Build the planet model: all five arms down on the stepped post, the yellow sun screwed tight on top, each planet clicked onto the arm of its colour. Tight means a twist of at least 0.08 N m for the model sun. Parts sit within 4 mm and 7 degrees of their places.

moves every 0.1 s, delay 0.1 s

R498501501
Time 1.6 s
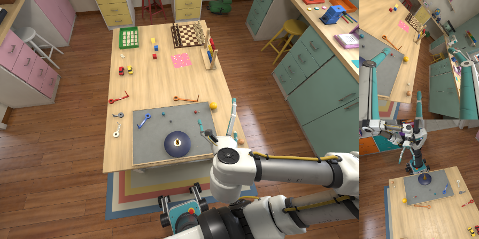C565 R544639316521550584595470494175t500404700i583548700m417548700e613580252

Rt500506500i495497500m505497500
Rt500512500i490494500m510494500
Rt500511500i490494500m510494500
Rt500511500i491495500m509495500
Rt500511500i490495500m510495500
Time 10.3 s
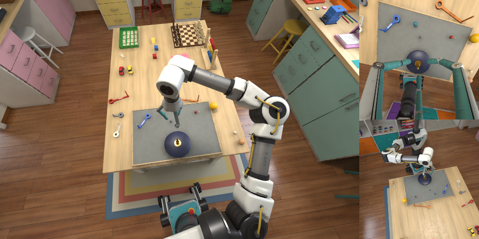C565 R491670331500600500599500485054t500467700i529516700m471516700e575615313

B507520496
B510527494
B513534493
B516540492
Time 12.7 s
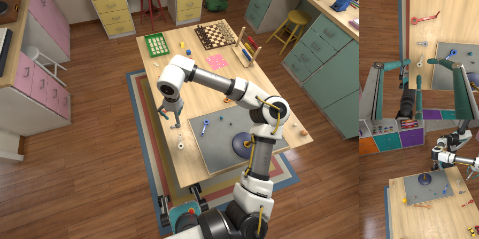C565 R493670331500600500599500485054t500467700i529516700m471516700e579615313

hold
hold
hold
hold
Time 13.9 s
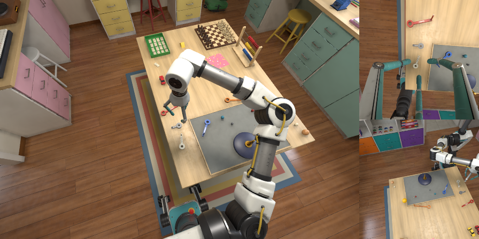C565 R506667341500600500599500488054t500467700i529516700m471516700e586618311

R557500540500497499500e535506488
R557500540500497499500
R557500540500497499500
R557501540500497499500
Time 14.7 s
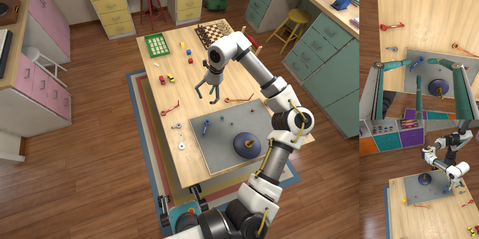C565 R544667366500600500600500495054t500467700i529516700m471516700e601623306

R557513539500497499500
R555517538500497499500
R554523537500497499500
R552530536501497500500
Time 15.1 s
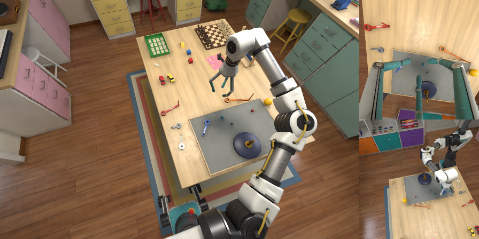C565 R561670377500600499600500498054t500467700i529516700m471516700e603625305

R548538534501497499500
R544544531
R537551527501498499500
R532557523
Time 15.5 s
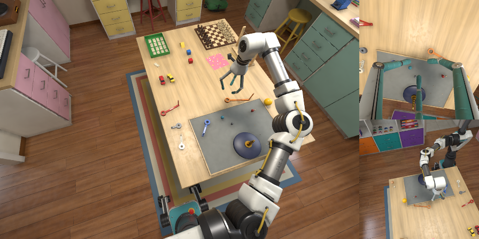C565 R576682387500600499600500501054t500467700i529516700m471516700e603631307

R526562518501498500500
R520566514
R514567510
R510565507
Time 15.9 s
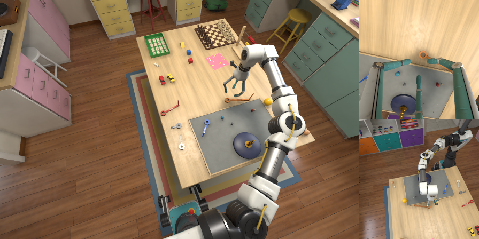C565 R585705394500600500600500503054t500467700i529516700m471516700e604640308

R505554504
R502541502e504513500
R500525501e503507500
hold
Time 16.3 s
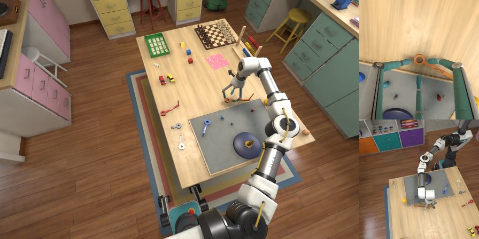C565 R587720395500600500600500503054t500467700i529516700m471516700e604646308

R499506501
hold
hold
hold
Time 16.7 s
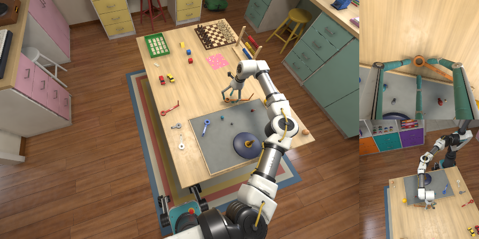C565 R587721395500600500600500503054t500467700i529516700m471516700e604646308

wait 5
R498509503
R497516505
R496521505
R497520504
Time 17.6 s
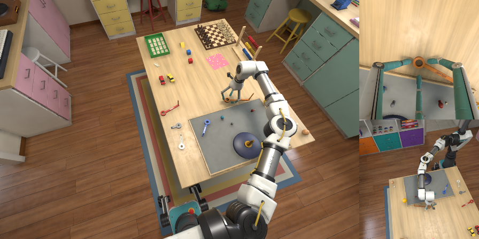C565 R586726396500600500600500503054t500467700i529516700m471516700e603648309

R498514502
hold
hold
hold
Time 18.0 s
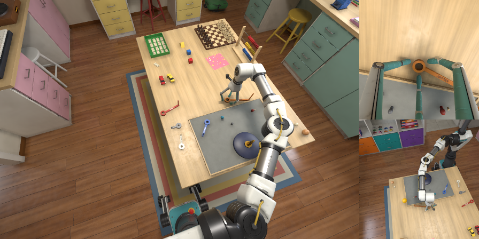C565 R586728396500600500600500503054t500467700i529516700m471516700e602649309

R499502501
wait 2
Rt500505500i495498500m505498500
hold
Rt500505500i496498500m504498500
Rt500505500i496497500m504497500
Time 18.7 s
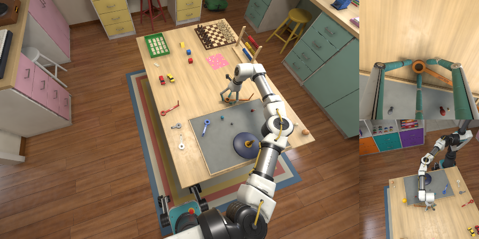C565 R586728396500600500600500503044t500471700i525515699m475515699e602649309

R499501500t500505500i496497500m504497500
Rt500505500i496497500m504498500
Rt500505500i496498500m504498500
Rt500503499i496498499m504498499
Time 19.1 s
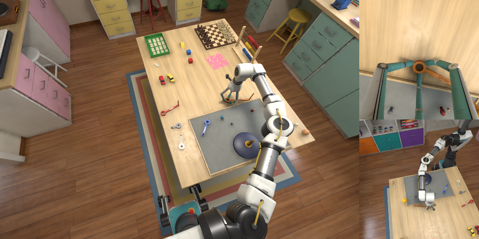C565 R586728396500600500600500503033t500478699i521512699m480512699e602649309

Rt500508497i489494496m511494496
Rt500513496i483490494m517490494
R499494500t500514496i482489494m518490494
R499482500500501500500t500513496i482490494
R500466496500502500500
R501452491500505499500
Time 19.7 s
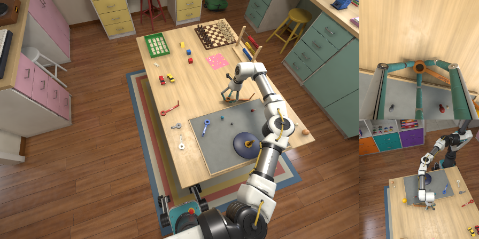C565 R586723396500600500600500502032t500479699i520512699m480512699e603647309

R503444483500508499500t500511497
R505442474499511500500
R507447464499515500500
R509454455499519500500
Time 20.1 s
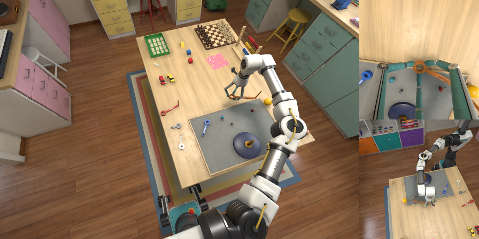C565 R589703387500600501599500488032t500479699i520512699m480512699e611640303

R510463450499522500500
R511473447499523500500
R511481445499524500500
R511488445499524500500e538506459
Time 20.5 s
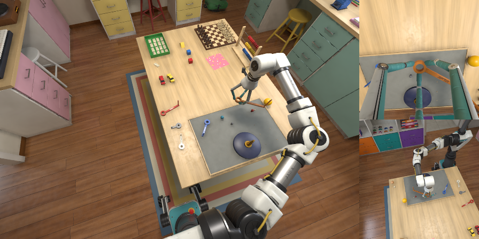C565 R592694372500600501594500466032t500479699i520512699m480512699e624639291

R511492445499524500500e536509457
R511496445499524500500
R511499445498524500500
R511501445499524500500
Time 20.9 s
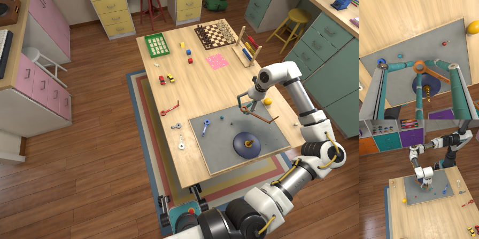C565 R596692351500600501579500439032t500479699i520512699m480512699e634642278

R511501445499524500500i481490494m518491494
R511502445499524500500
R511502445499523500500
R511503445498523500500
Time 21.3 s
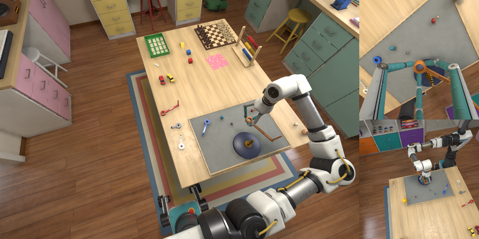C565 R600692333500600501560501420032t500479699i520512699m480512699e642649264

R511503446499523500500
R511504447499523500500e513527453
R509506454499520500500e511524457
R507508464499516500500e509517464
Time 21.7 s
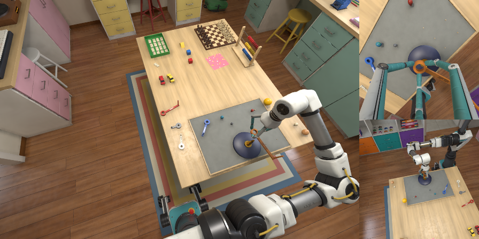C565 R604693316500600501538501408032t500479699i520512699m480512699e647656250

R504507477498511500500e507509472
R502506487e504503482
hold
hold
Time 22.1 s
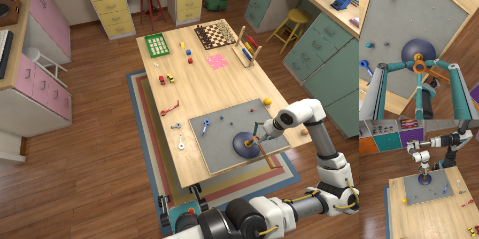C565 R605695312500600500532500405032t500479699i520512699m480512699e648658245

Ri480490493m519491493
Re502499491
hold
Rt500510497i481491493
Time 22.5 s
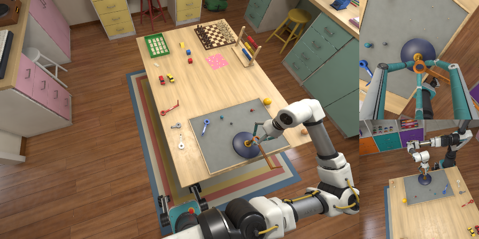C565 R605695312500600500532500405032t500479699i520512699m480512699e648657245

hold
hold
R496511503499500499500
R494522505497500499500e500496496
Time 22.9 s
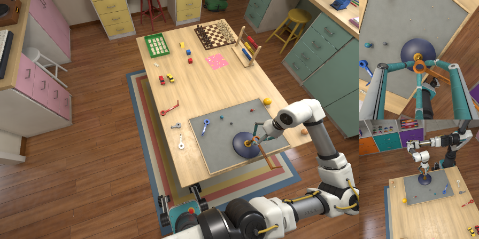C565 R605696313500600500532500405032t500479699i520512699m480512699e648657245

R495534505m519492494e501497493
R497540504e502500488
R498541502e503502483
R499539500e502501484
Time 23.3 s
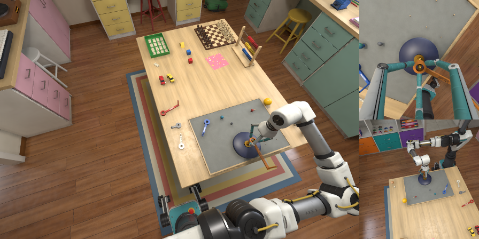C565 R604707313501600497532497405032t500479699i520512699m480512699e648656244

R499533500e502502486
R499525500
R499518500
R499514500
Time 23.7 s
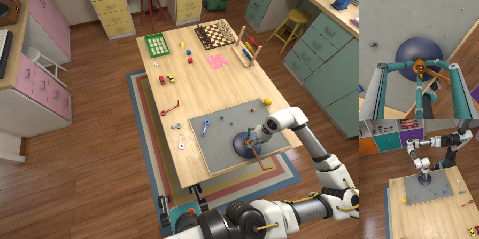C565 R604716313501600497532497405032t500479699i520512699m480512699e648656241

R499510501
hold
hold
hold
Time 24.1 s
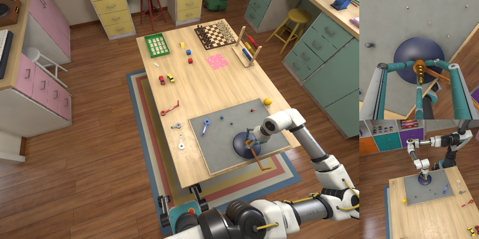C565 R604718313501600497532497405034t500478699i521513700m479513700e649656241

hold
Rt500505499i490496497m510496497
Rt500501500i500500501m500500501
Rt500499500i501500500m499500500
Rt500498500i501500500m499501500
Ri501501499m499501499
Rt500497500i502501500m498501500
Rt500492500i507504500m494503500
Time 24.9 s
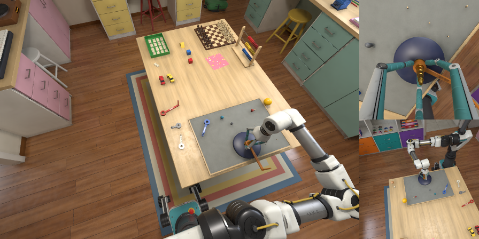C565 R604718313501600497532497405039t500476699i523514699m477514699e649656241

Rt500492500i506503500m494503500
Rt500494500
hold
Rm499500500
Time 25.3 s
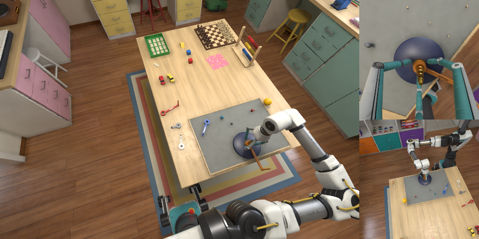C565 R604718313501600497532497405053t500467699i529517699m472517699e649656241

hold
R498493501
R498479501
R495462502500499499500
R490447504500497499500
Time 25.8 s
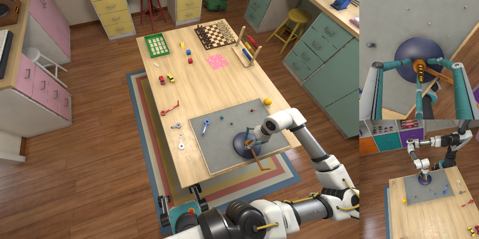C565 R604715313501600497532497405053t500467699i529517699m471517699e648655242

R478444510500492500500
R463450516500486500500
R449465522499481500500
R439481526499477500500
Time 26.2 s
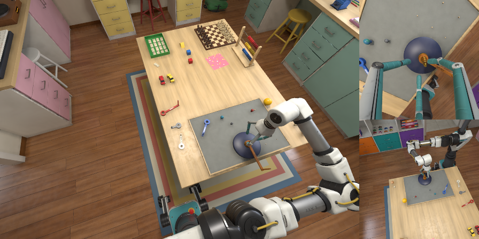C565 R594696317501600498544498410053t500467699i529517699m471517699e645651255

R435492528499475501500
R433498529500475501500
R432500529500475501500e471486553
R432501529501475501500e468485550
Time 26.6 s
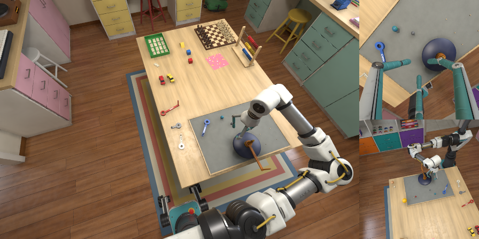C565 R573694326501600497567497426053t500467699i529517699m471517699e636647276

R432501529501474501500
R433501529501474501500
R432502529500474501500
R432502529500474501500
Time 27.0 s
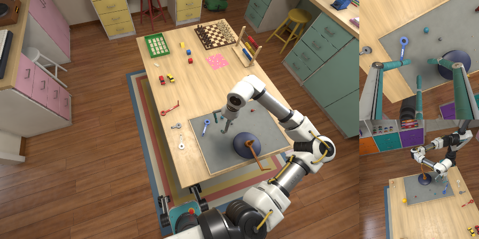C565 R551694336501600498586498449053t500467699i529517699m471517699e623642293

R432501529501475501500
R433501529501475501500e450491537
R433502529501475501500e448491534
R432502529501474501500
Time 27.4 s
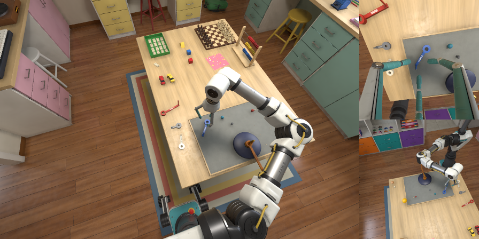C565 R530694345501600498597498475053t500467699i529517699m471517699e605640307

R432502529501474501500
R432502529501474501500
R432502529501474501500
R432503529501474501500
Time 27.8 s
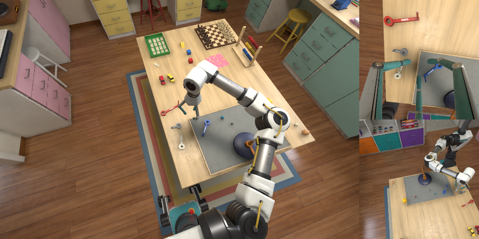C565 R508694355501600498600499505053t500467699i529517699m471517699e584638317

R433507529501475501500
R433513529501475501500
R436523528501476501500
R439533526501477501500
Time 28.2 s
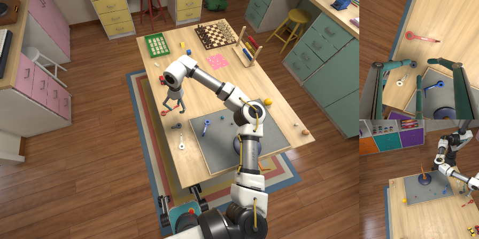C565 R487697364501600498594500533053t500467699i529517699m471517699e562639321

R448545523502480501500
R460555517501485500500
R473556512501490500500
R485549508501494500500
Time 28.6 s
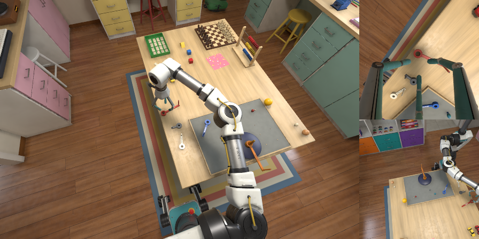C565 R474710370501600499587500549053t500467699i529517699m471517699e546646322

R492535504
R497520502
R498510501
hold
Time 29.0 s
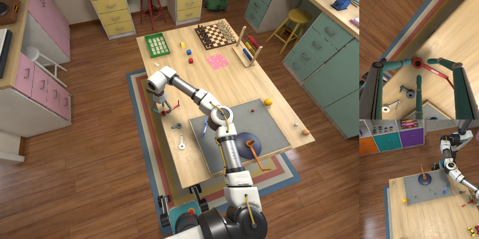C565 R471721371500600500585500553053t500467699i529517699m471517699e544650322

hold
hold
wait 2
R499510499
R499517498
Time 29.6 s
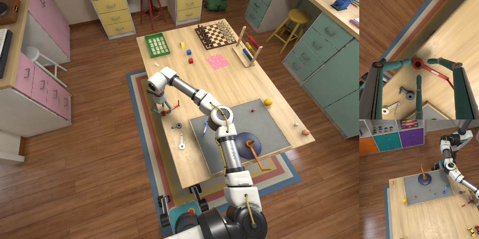C565 R471721371500600500585500553053t500467699i529517699m471517699e544651322

R499522497
R499520498
R499514499
hold
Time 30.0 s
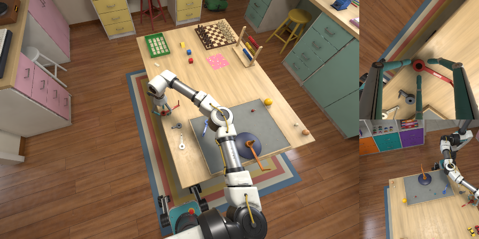C565 R471727370500600500585500553053t500467699i529517699m471517699e545653322

hold
R499503501
hold
hold
hold
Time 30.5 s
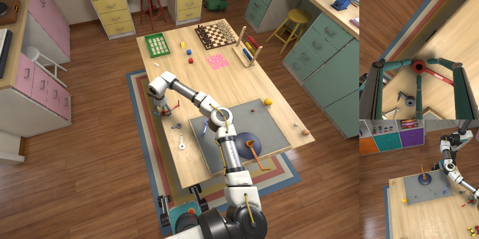C565 R471728370500600500585500553053t500467699i529517699m471517699e545654322

hold
R499502501
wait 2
Rt500504500i496498500m504498500
hold
Rt500504500i496498500m504498500
Rt500504500i496497500m504498500
Ri496497500m504498500
